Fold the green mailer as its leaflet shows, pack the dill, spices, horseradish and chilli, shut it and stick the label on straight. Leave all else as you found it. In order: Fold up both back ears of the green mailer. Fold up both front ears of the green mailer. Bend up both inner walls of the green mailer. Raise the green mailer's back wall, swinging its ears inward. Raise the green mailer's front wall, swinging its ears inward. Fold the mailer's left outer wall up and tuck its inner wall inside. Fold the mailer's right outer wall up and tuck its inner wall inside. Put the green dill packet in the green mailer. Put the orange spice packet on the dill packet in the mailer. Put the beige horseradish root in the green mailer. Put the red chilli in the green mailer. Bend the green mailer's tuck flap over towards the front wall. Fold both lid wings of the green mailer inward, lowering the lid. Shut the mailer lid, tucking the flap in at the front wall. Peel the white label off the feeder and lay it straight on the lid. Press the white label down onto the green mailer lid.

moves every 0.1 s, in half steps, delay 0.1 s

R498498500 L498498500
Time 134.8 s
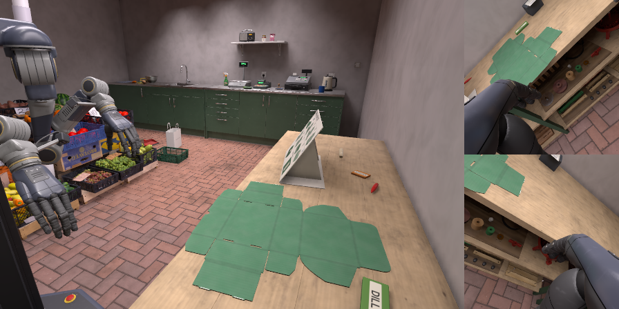C520 R399592382500600500584500446096t515488623i521606624m504606625r487607622l472604602e311580378 L403576464500600500416500554096t515512623i521394624m504394625r487393622l472396602e331579476

B503503501
B509512505
B517523511
B525533515
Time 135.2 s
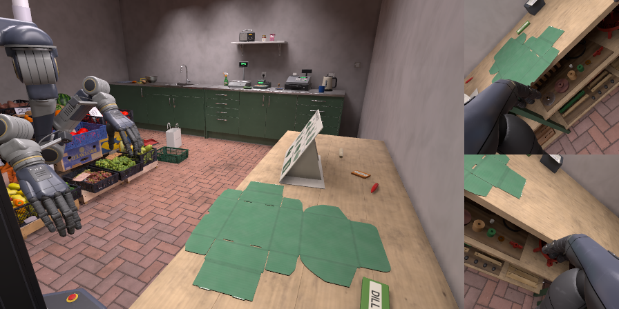C520 R404591385500600500585500448096t515488623i521606624m504606625r487607622l472604602e317580380 L407575467500600500415500552096t515512623i521394624m504394625r487393622l472396602e336579478

B531541518
B534547520
B535548522
B534546521
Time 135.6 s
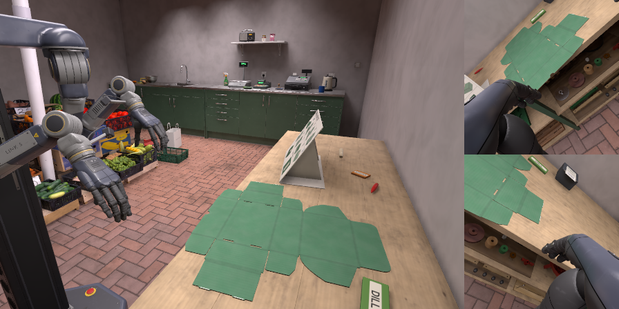C520 R427592399500600500588500452096t515488623i521606624m504606625r487607622l472604602e336580387 L427576481500600500412500548096t515512623i521394624m504394625r487393622l472396602e351579486

L492498499 B531541519
B526534515
B519524511
B510514506
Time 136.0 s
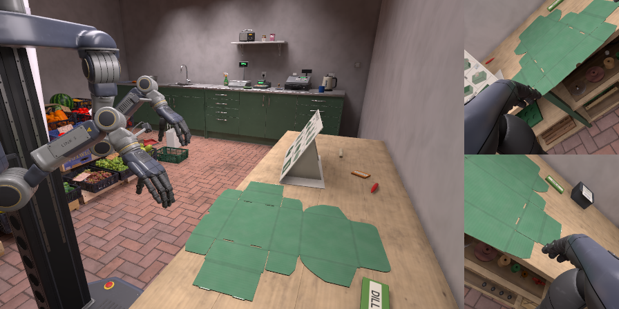C520 R450592415499600500590501457096t515488623i521606624m504606625r487607622l472604602e363580399 L445576496499600500409500543096t515512623i521394624m504394625r487393622l472396602e370579499

L491496496 B504506503
R491498496 B508508504
B517517508
B527528513
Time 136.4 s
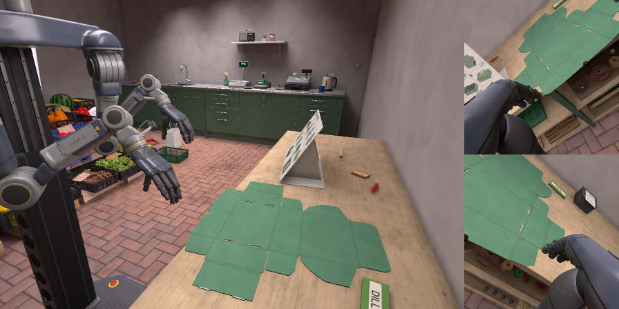C520 R452591416500600500591500458096t515488623i521606624m504606625r487607622l472604602e366580400 L446575498501600500409500541096t515512623i521394624m504394625r487393622l472396602e373579501

B535536517
B540542519
B541544520
B540542520
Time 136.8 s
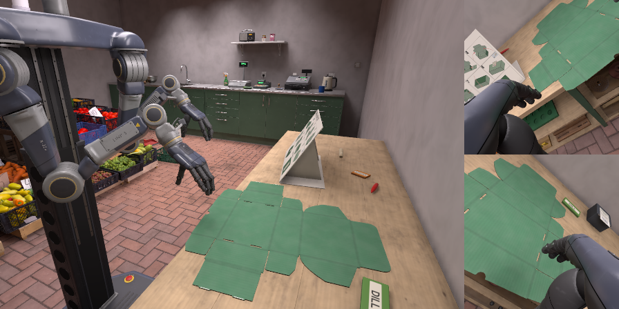C520 R481592434499600500593501464096t515488623i521606624m504606625r487607622l472604602e395580412 L470576515499600500407500536096t515512623i521394624m504394625r487393622l472396602e395579512

B536538518
B531533515
B524525512
B515515508
